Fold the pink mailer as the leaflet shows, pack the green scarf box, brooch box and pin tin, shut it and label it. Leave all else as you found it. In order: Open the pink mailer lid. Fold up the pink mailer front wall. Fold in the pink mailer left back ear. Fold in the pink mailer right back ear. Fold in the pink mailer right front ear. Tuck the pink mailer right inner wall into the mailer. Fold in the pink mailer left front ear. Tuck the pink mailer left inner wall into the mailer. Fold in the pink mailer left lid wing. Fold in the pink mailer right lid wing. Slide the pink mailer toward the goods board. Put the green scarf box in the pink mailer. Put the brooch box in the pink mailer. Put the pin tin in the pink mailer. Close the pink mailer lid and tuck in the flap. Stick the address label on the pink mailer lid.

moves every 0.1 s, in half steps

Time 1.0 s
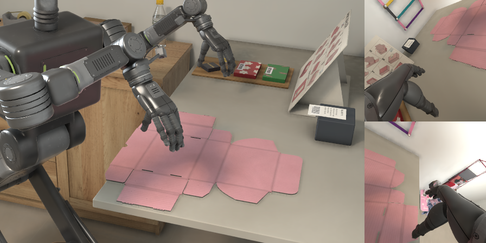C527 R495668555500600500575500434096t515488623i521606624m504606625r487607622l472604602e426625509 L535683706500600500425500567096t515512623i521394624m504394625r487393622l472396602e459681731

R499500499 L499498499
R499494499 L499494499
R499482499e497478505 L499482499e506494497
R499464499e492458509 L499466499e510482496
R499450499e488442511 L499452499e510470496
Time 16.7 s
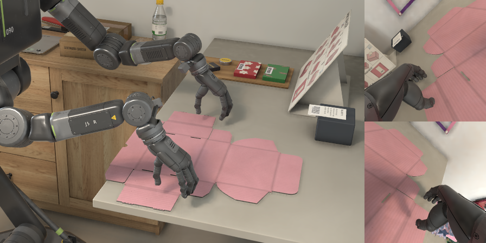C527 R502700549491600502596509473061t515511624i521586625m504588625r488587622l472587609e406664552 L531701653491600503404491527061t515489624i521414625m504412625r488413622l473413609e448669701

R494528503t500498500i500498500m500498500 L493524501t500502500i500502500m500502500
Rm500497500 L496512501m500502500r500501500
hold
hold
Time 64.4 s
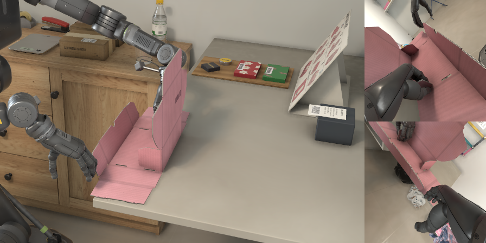C527 R435701562500600500599500515070t515504624i521589625m504589625r487590622l472592608e339668536 L495706637509600497521502598000t516459624i521446624m504447625r487448621l476450609e447649715

R486506566
R529510557
R562510533
R574504511500500500500
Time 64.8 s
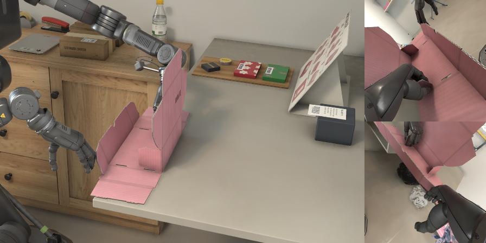C527 R436702573500600500599500515070t515504624i521589625m504589625r487590622l472592608e343673541 L495706637509600496521502598000t516459624i521446624m504447625r487448621l476450609e447649715

R576494501
R573482507
R568476522500500503500m500501500
R562480539500500508500
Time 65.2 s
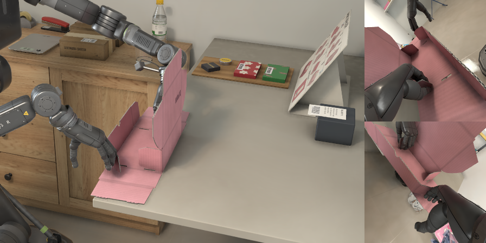C527 R450700575500600500599500515069t515504624i521589625m504589625r487590622l472592608e357675545 L495706637509600497521502598000t516459624i521446624m504447625r487448621l476450609e447649715

R551488554498500510500
R535494566
R515502570500504503500i501501500
R495510569501508501500
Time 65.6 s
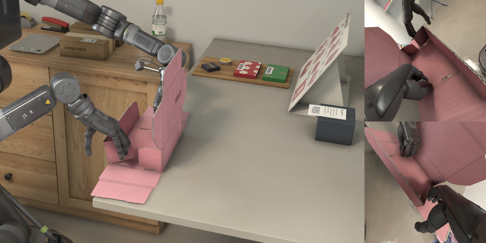C527 R456698585495600499599505515069t515504624i520588625m504589625r487590622l472592608e369676552 L495706637509600496521502598000t516459624i521446624m504447625r487448621l476450609e447649715

R478516563501512501500i501502500
R469520552500514500500
R472518538499512501500
hold
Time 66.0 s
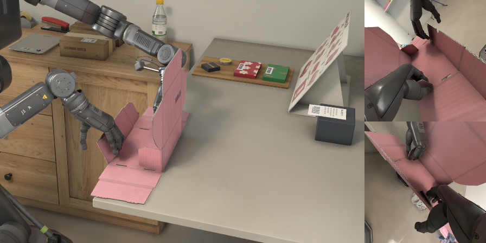C527 R450701597495600500600505505071t515504624i521591625m504589625r487590622l472592608e366681558 L495706637509600496521502598000t516459624i521446624m504447625r487448621l475450609e447649715

R500504506i501499500
R504504499501500501500
Ri500498501
R504502499i500498501
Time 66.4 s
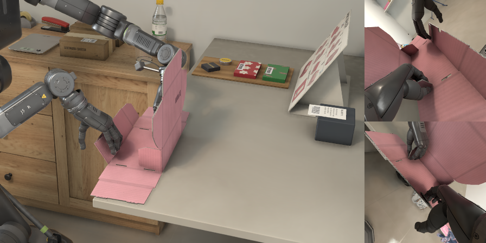C527 R450701598495600500600505504071t515504624i521591625m504589625r487590622l472592608e366681559 L495706637509600496521502598000t516459624i521446624m504447625r487448621l476450609e447649715

R507502496i500497501
R525500489500496497500
R545500476499494493500
R555498456500492492500
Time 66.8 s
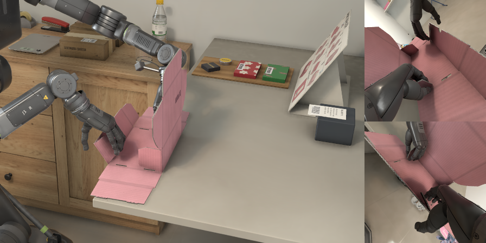C527 R453701596497600500600503506070t515504624i521588626m504589625r487590622l472592608e367680558 L495706637509600496521502598000t516459624i521446624m504447625r487448621l475450609e447649715

R552498438500492494500i500499499
R537500419500492497500i500500499
R525500405500492500500i500501499
R529496404501502501500i500502500
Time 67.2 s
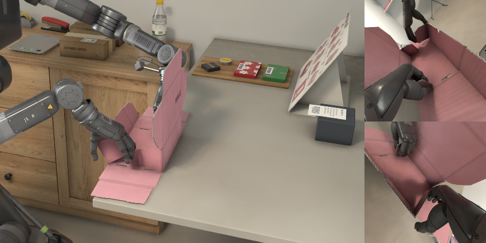C527 R460701581500600500599500512070t515504624i521588625m504589625r487590622l472592608e368676551 L495706637509600496521502598000t516459624i521446624m504447625r487448621l476450609e447649715

R546492408501516504500
R567490416501530507500
R581488422500536508500
R585488430500538508500
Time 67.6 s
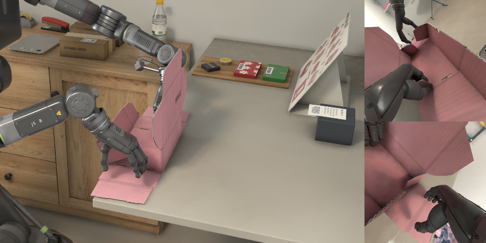C527 R471699565496600501600504496070t515504624i521590625m504589625r487590622l472592608e376671549 L495706637509600496521502598000t516459624i521446624m504447625r487448621l476450609e447649715

R580492434500536508500
R558514451500526506500
R536536471498516504500
R516550488
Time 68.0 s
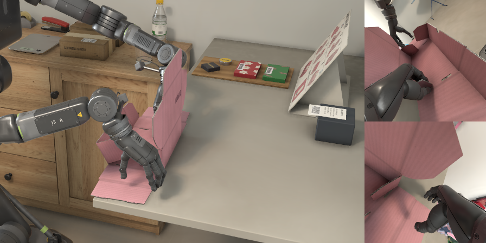C527 R482700554492600502597509478070t515504624i521590625m504590625r487590622l472592608e387666552 L495706637509600496521502598000t516459624i521446624m504447625r487448621l476450609e447649716

R504546499
R491532502
R481516506
R474506507
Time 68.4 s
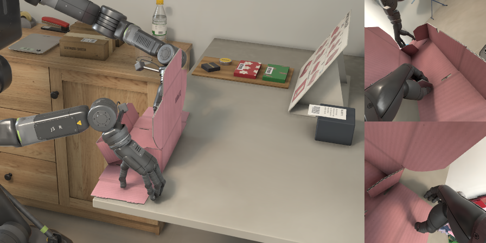C527 R481706555492600502597508477071t515504624i521590625m504590625r487590622l472592608e385669553 L495706637509600496521502598000t516459624i521446624m504447625r487448621l476450609e447649715

R473506506
R474506507
R474506507m500498500
Ri499497500
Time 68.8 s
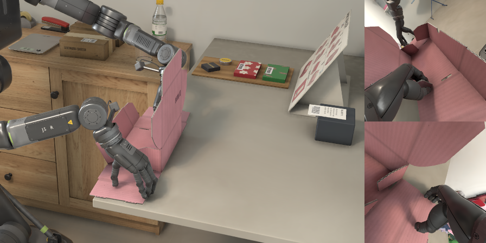C527 R475706556493600501597507477073t515504624i521592625m504593625r487590622l472592608e380671551 L495706637509600497522501598000t516459624i521447624m504447625r487448621l476449609e447649715

R493506504m500494500
R503496500i500496500
R506484500m501493500
R510472499i500496500
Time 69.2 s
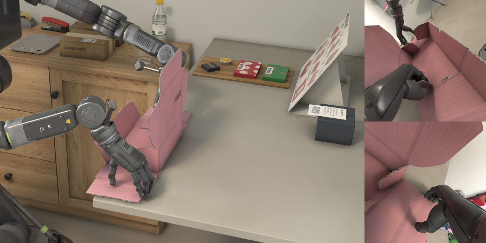C527 R474704556492600502597508477071t515504624i521590625m504591625r487590622l472592608e379671551 L495706637509600497522501598000t515460624i521447624m504448625r487448621l476449609e447649715

R510470499m501494500
R507478499i500500501m500494500
R506492500i500502500m500498500
Ri500502500m499502500
